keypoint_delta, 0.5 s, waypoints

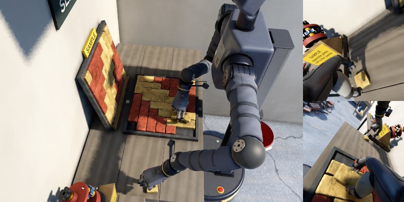R 182 1122 894, 1 100 3, -31 3 -95, 44, tips 15 18 124, 24 77 125, 6 77 125, -10 42 56, -22 42 51. L 25 1122 516, 2 100 0, 100 -2 9, 57, tips 15 -11 124, 24 -83 125, 7 -83 125, -10 -41 66, -21 -39 59. Base. Camera 1176, 2 75 66, 100 -2 0

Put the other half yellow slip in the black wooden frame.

R522499418485500488513499511t504541485i498477494m500477492r500500501l500500500 L500500501504500499494500500t500500500i500500500m500500500r500500499l500500500 B500500500
